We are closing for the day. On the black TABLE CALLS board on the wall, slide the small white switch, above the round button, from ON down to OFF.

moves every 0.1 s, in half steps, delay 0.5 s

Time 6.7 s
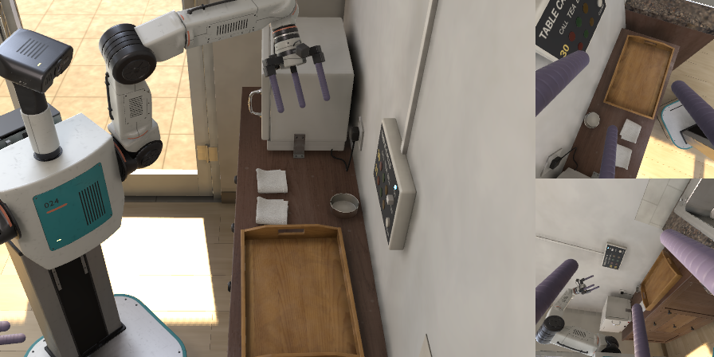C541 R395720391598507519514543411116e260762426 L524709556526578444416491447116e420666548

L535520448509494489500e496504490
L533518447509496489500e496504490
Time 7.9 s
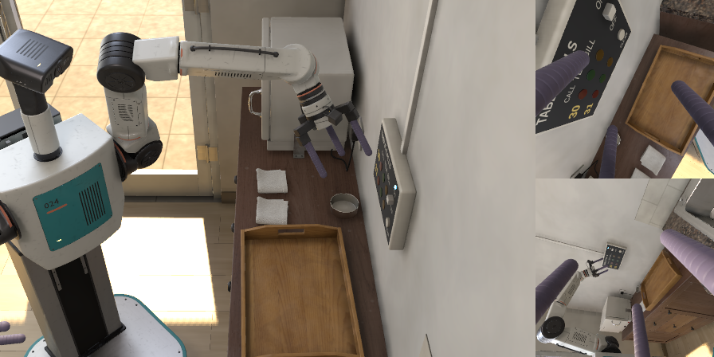C541 R395720390598507519514543411116e260762426 L547722519548580464423519439116e418668542

L506498476501502492500e500502494
R498496504 L504498480500500494500e502502496
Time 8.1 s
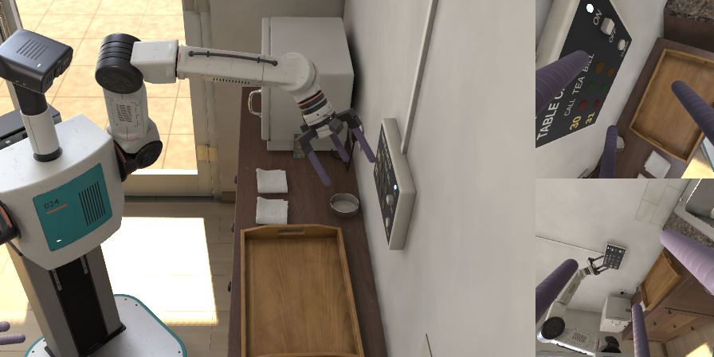C541 R395720390598507519514543411116e260762426 L549722514552578465424524440116e418668541

L502500486500500496500
L501498492500502496500
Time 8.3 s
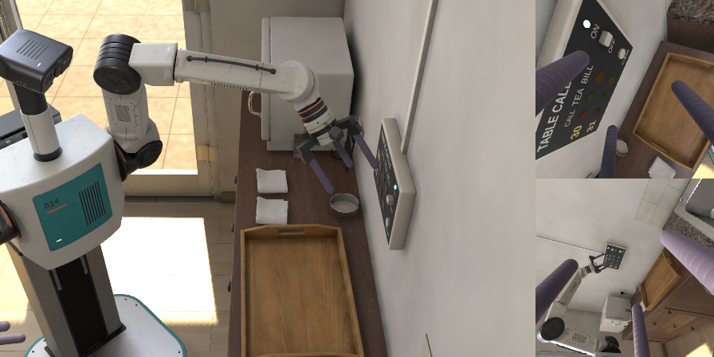C541 R395720391598507519514543411116e260762426 L550723509555576466425528441116e417668541

L502498496
hold
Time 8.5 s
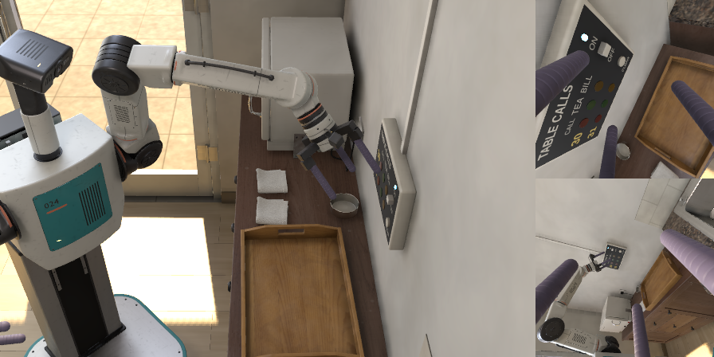C541 R395720390598507519514543411116e260762426 L551723505558574466425531441116e417668540

hold
hold
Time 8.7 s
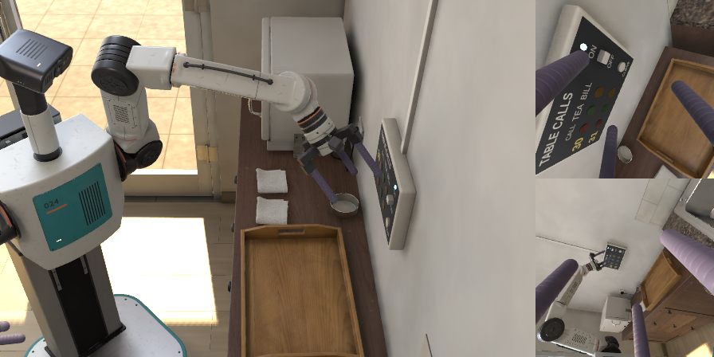C541 R395720390598507519514543411116e260762426 L551723502559573467426533442116e417668540

hold
L500498506
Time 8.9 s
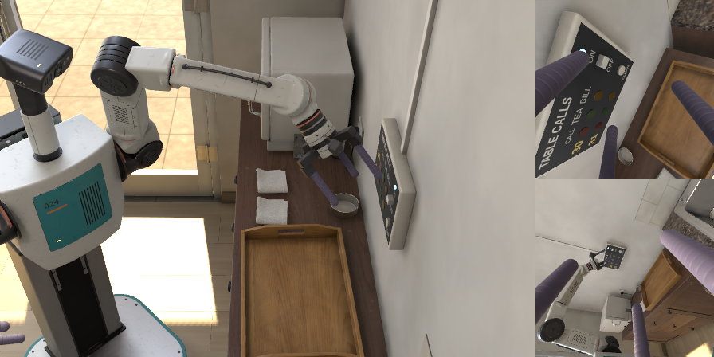C541 R394720390598507519514543411116e260762426 L551723501560572466426535442116e417669540

L499498508
hold
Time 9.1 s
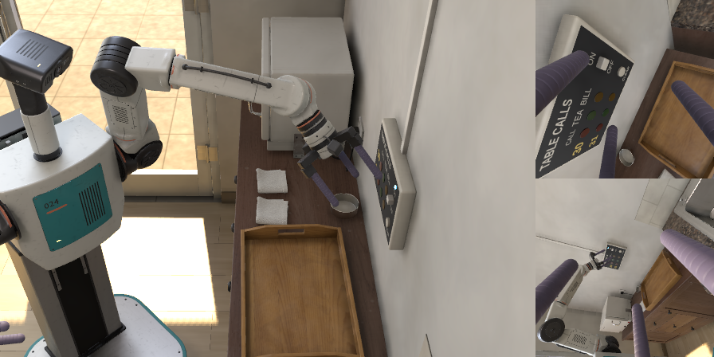C541 R395720390598507519514543411116e260762426 L552723501561572466426535442116e417669540

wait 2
L511500500500500500460
L521502496500500500460
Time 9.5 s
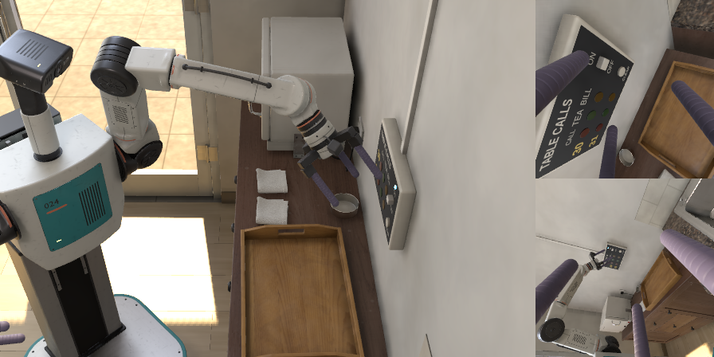C541 R394720390598507519514543411116e260762426 L552723501561572466426535442116e417669540

L529502493500500500460
L534502491500500500460
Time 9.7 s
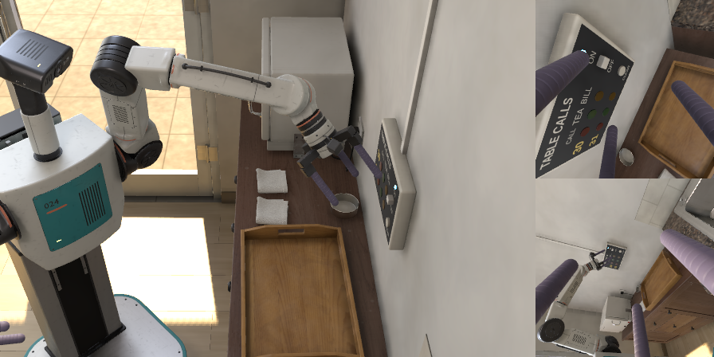C541 R394720390598507519514543411116e260762426 L551723501561572466426535442116e416668540

L534504491498500499460
L533504490498500499460
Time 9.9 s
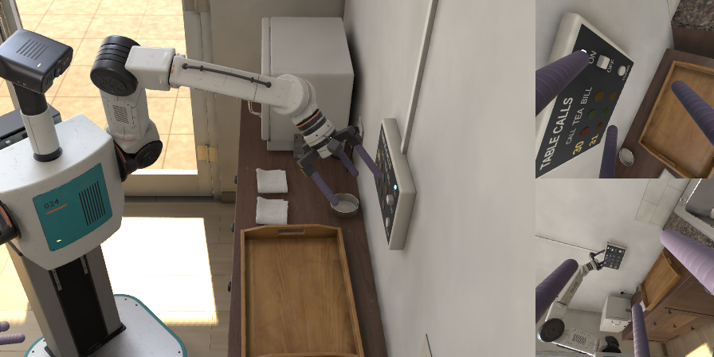C541 R394720390598507519514543411116e260762426 L552723501561572466426535442116e416668540

L530504491500500500460
L527506492500500500473
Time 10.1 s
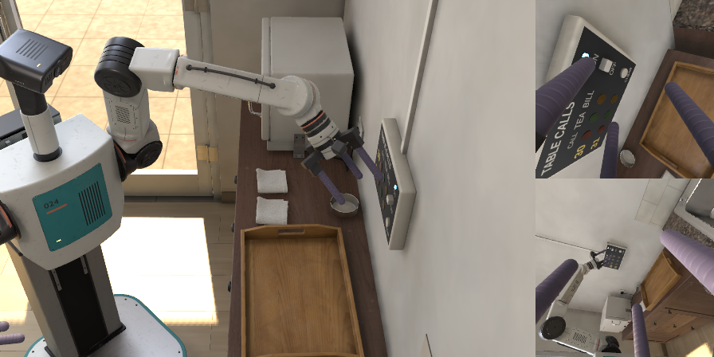C541 R394720390598507519514543411116e260762426 L554723500561572466426535442086e419669539

L522508494
L517510496
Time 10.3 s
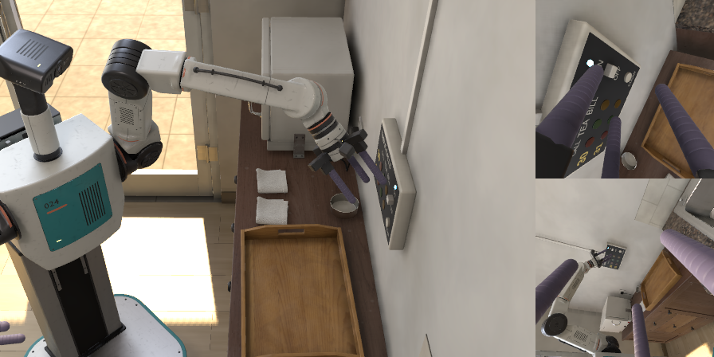C541 R395720390598507519514543411116e260762426 L558723499560572466426535442076e423670539

L508512501
L503514503
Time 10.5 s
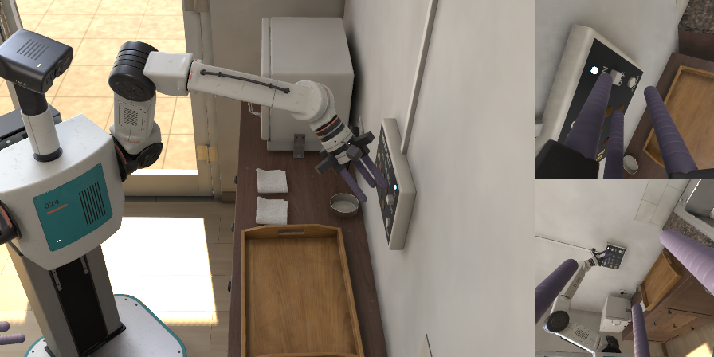C541 R395720390598507519514543411116e260762426 L562724497560572466426535442036e426671538

L498516504
L498516504
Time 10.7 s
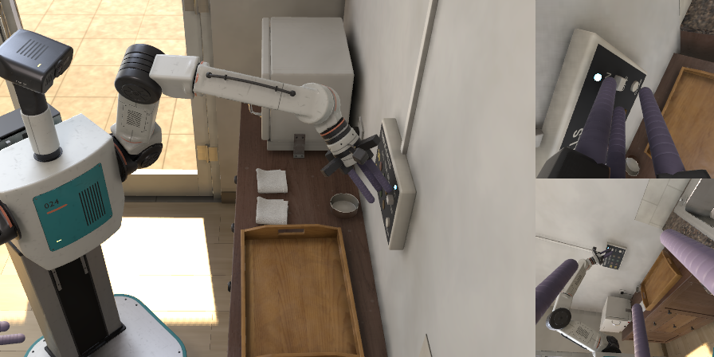C541 R395720390598507519514543411116e259762426 L565725496560572466426535442029e430672537

L501516503
L501514503
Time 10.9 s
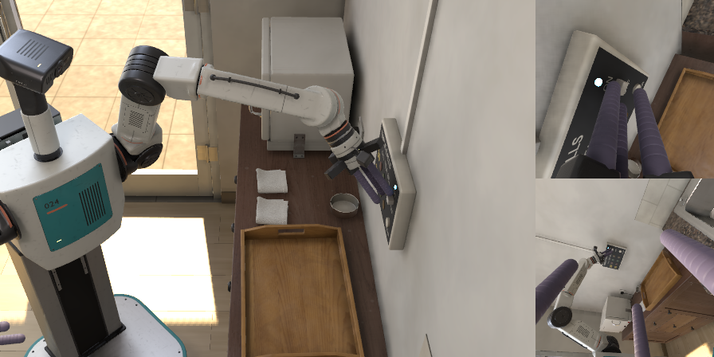C541 R395720390598507519514543411116e259762426 L567726495560572466426535442022e432673537

hold
hold
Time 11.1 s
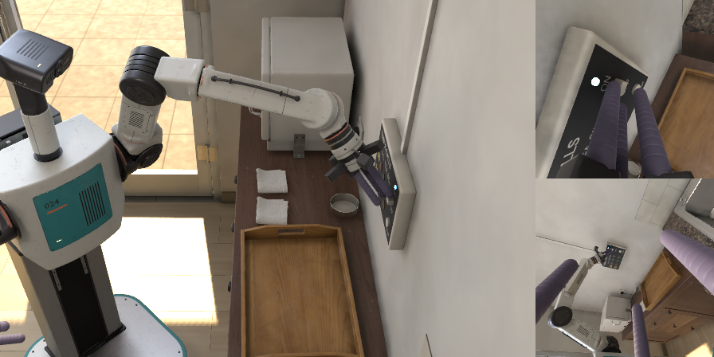C541 R394720390598507519514543411116e259762426 L567728495560572466426535442022e432673537

L488496508
L475490513500500500522
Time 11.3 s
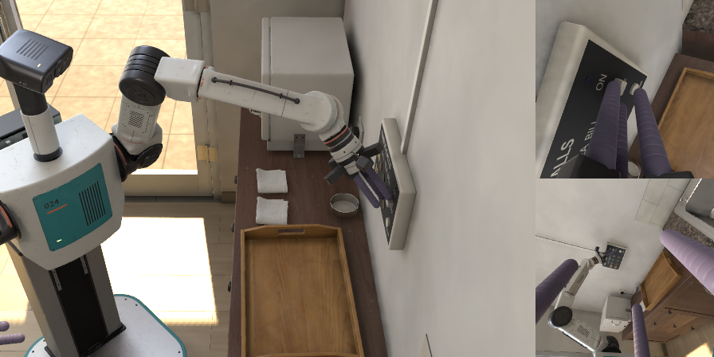C541 R394720390598507519514543411116e259762426 L566730495560572466426535442022e432673537

L450486520500500500500
L431486525500500500540
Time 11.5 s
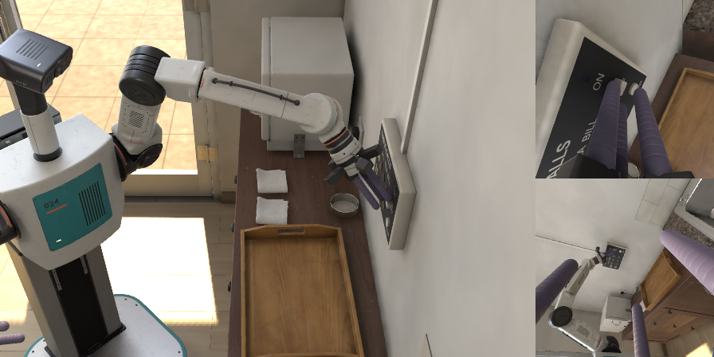C541 R394720390598507519514543411116e260762426 L567731495561572466426535442022e432673537

L423496522500500500540
L429510518499500502540
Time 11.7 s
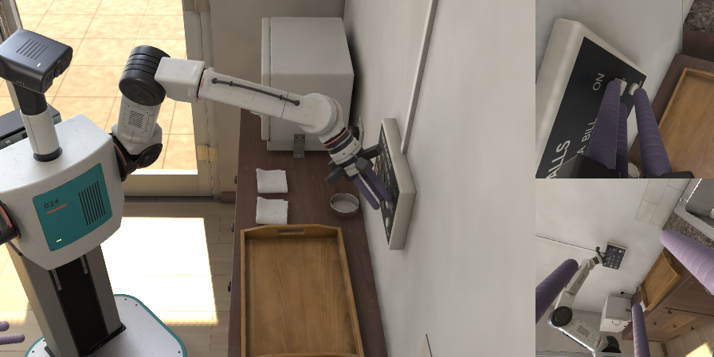C541 R394720390598507519514543411116e260762426 L566730495561572466426535442022e432673537

L446514514501500503540
L464512509501500503529e472492514
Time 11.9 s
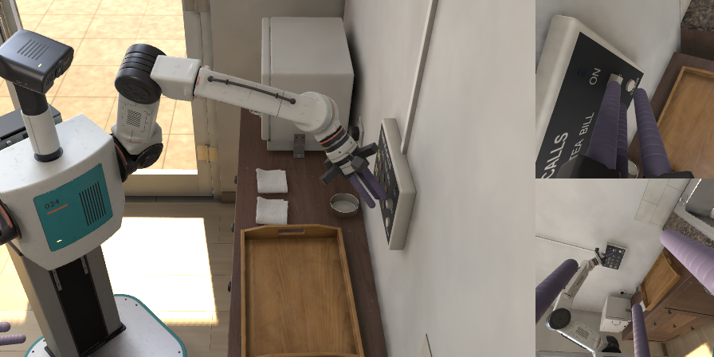C541 R395720390598507519514543411116e260762426 L563730497561572466426535442023e429672537

L482508506e489492515
hold
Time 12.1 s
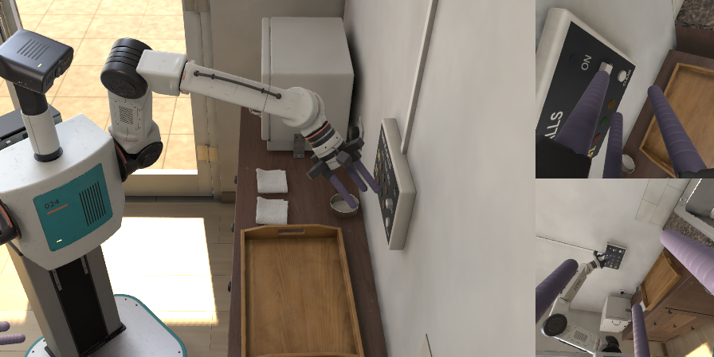C541 R394720390598507519514543411116e260762426 L554729499561571466426535442070e422669539

hold
L500498504500500500500
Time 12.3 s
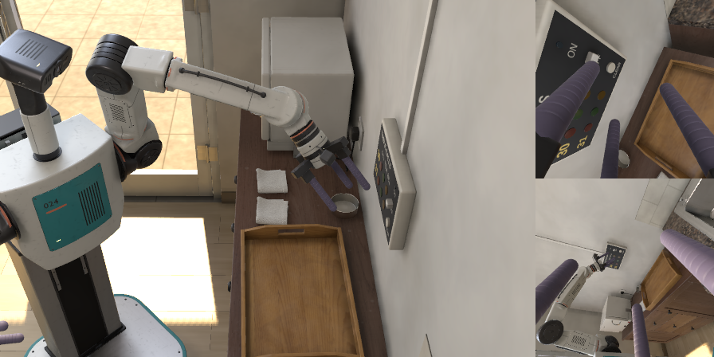C541 R394720391598507519514543411116e259762426 L547730501561571466426535442101e415668541

hold
hold
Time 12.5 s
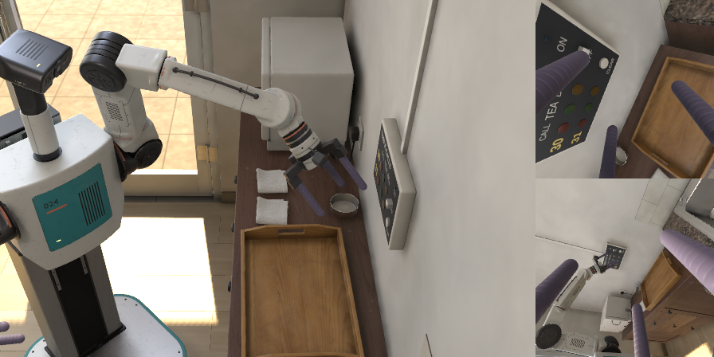C541 R395720390598507519514543411116e260762426 L544731501561572466426535442116e411667542

hold
hold
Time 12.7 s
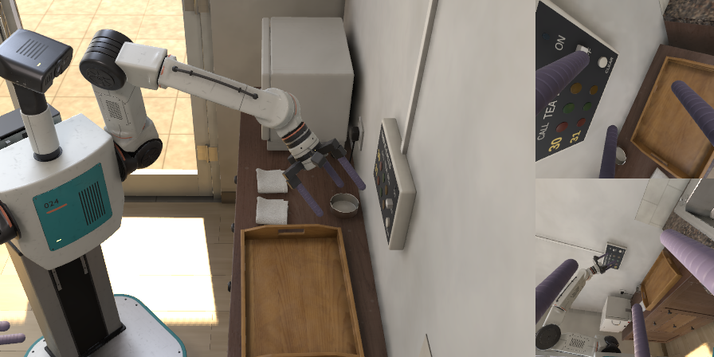C541 R395720391598507519514543411116e260762426 L544731501561572466426535442116e411667543

hold
hold
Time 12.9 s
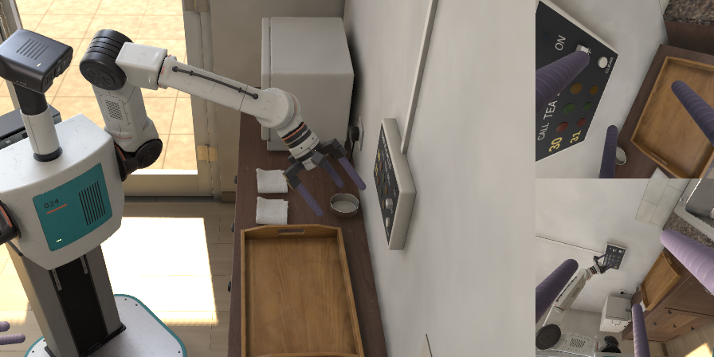C541 R395720390598507519514543411116e260762426 L544731501561572466426535442116e411667543

hold
hold
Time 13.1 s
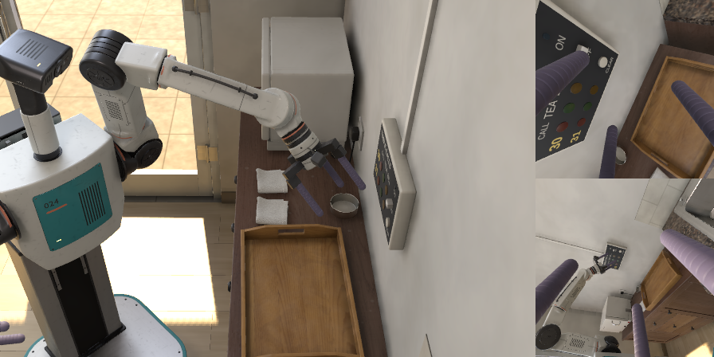C541 R394720390598507519514543411116e260762426 L544731501561572466426535442116e411667543

hold
hold
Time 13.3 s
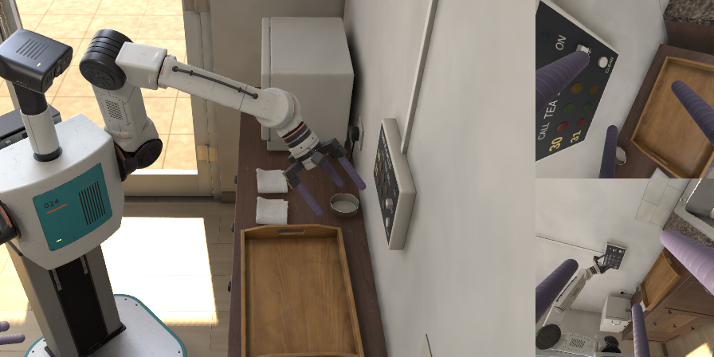C541 R394720390598507519514543411116e260762426 L544731501561572466426535442116e411667543

hold
hold
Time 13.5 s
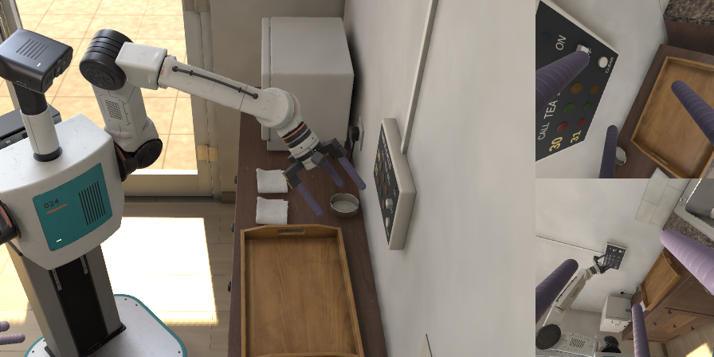C541 R394720390598507519514543411116e260762426 L544731501561572466426535442116e411667543

done
